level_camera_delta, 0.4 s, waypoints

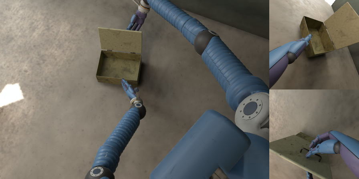R -109 1462 938, -58 24 -78, 4 96 27, 20, tips 15 25 145, 23 60 142, 6 61 141, -10 58 137. L -28 1559 679, 51 33 80, 81 -50 -31, 32, tips 62 -120 83, 27 -161 110, 4 -172 118, -18 -163 112. Camera 1667, -4 93 38, 100 4 0

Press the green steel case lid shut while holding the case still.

R500499498500500500480t501523499i499487497m500491498r500493500 L501499501501501500498i503503503
